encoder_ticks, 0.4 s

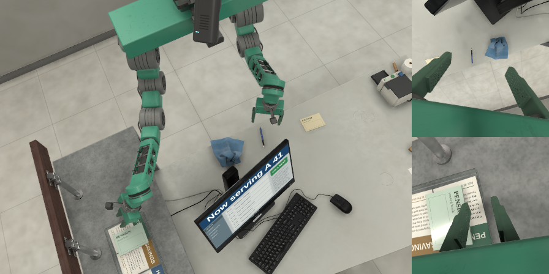R joints 24 11 53 50 108 119 17, 508 -599 535, 1 -58 -81, -100 0 -1, 38. L joints -11 -48 93 74 117 158 -87, 366 141 519, 2 -9 -100, -54 -84 7, 104. Torso joints 576. Base. Camera 1012 -277 1963, -43 9 -90, 41 91 -11
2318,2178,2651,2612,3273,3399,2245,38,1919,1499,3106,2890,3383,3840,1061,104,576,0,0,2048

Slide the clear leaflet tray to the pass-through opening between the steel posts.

2321,2160,2637,2625,3286,3376,2265,21,1919,1499,3105,2891,3383,3840,1062,104,576,0,0,2048
